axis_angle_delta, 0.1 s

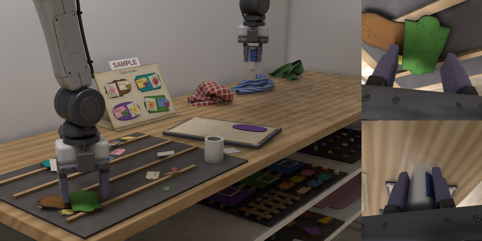R 163 -330 185, 0 0 -100, -92 -39 0, 31. L 58 536 39, 1 -1 -100, -58 -81 0, 64. Base. Camera -656 1204 441, 57 -78 -26, -81 -59 0

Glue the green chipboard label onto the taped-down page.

right position: 0.0 0.0 0.1; rotation: -0.32 -0.91 -0.28 0.1; gripper: 2.7
left position: 0.0 0.0 -1.0; rotation: 0.40 -0.04 0.92 0.2
base: 0.0 0.0 0.0
